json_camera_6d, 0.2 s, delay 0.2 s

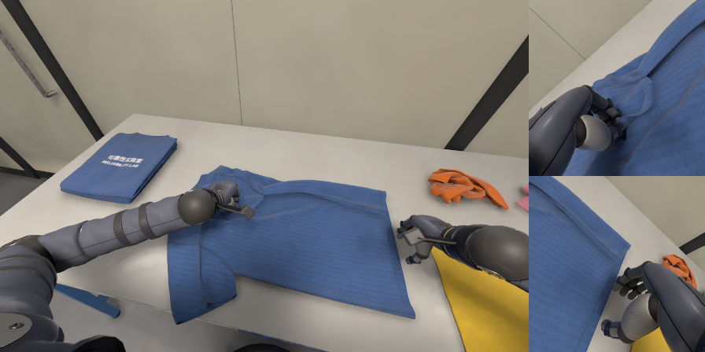R 345 172 517, 0 71 70, 20 -69 69, 47, tips 15 16 124, 21 78 125, 4 78 125, -12 79 121, -28 81 110. L -97 95 654, 4 58 81, -19 80 -57, 0, tips 16 -49 120, 21 -59 126, 4 -56 124, -12 -52 122, -28 -54 109. Base. Head 12 45. Camera 1356, 0 -71 -71
{"right": {"position": [0.345, 0.172, 0.517], "rotation": [-0.980, -0.141, 0.143, 0.200, -0.691, 0.695], "gripper": 0.047, "thumb": [0.015, 0.016, 0.124], "index": [0.021, 0.078, 0.125], "middle": [0.004, 0.078, 0.125], "ring": [-0.012, 0.079, 0.121], "little": [-0.028, 0.081, 0.110]}, "left": {"position": [-0.097, 0.095, 0.654], "rotation": [0.980, 0.138, -0.142, -0.195, 0.802, -0.565], "gripper": 0.000, "thumb": [0.016, -0.049, 0.120], "index": [0.021, -0.059, 0.126], "middle": [0.004, -0.056, 0.124], "ring": [-0.012, -0.052, 0.122], "little": [-0.028, -0.054, 0.109]}, "base": [0.000, 0.000, 0.000], "head": [0.210, 0.784]}

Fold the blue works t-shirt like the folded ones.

{"right": {"position": [0.345, 0.172, 0.517], "rotation": [-0.980, -0.141, 0.143, 0.200, -0.691, 0.694], "gripper": 0.047, "thumb": [0.015, 0.016, 0.124], "index": [0.021, 0.078, 0.125], "middle": [0.004, 0.078, 0.125], "ring": [-0.012, 0.079, 0.121], "little": [-0.028, 0.081, 0.110]}, "left": {"position": [-0.097, 0.095, 0.654], "rotation": [0.980, 0.138, -0.142, -0.195, 0.802, -0.565], "gripper": 0.012, "thumb": [0.015, -0.032, 0.125], "index": [0.021, -0.059, 0.126], "middle": [0.004, -0.060, 0.125], "ring": [-0.012, -0.060, 0.122], "little": [-0.028, -0.061, 0.109]}, "base": [0.000, 0.000, 0.000], "head": [0.211, 0.784]}
